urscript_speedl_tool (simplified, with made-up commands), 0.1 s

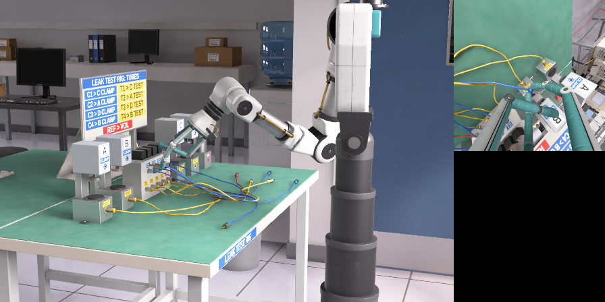R -184 414 1985, -67 74 -2, -74 -67 -2, 37, tips 0 53 154, 10 4 199, -11 4 199. Base. Camera 562, 0 18 98, 100 0 0

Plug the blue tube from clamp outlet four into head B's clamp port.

speedl(in_tool([-0.030, 0.102, 0.031, 0.01, -0.42, 0.51]), a=5)
rq_move(222)
set_thumb([0.000, 0.000, 0.000])
set_index([0.000, 0.000, 0.000])
set_middle([0.000, 0.000, 0.000])
set_base([0.000, 0.000, 0.00])
